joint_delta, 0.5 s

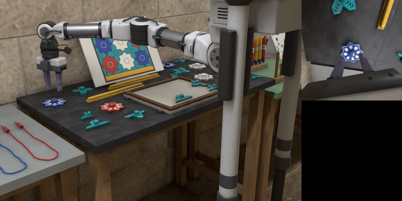R joints 0 96 -97 46 -81 89 -67, 875 271 73, 1 0 -100, -92 -40 -1, 44. Torso joints 618. Base. Camera -408 869 504, 71 -61 -34, -66 -75 -2

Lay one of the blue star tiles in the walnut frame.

R489485496487497490493500 B500500500
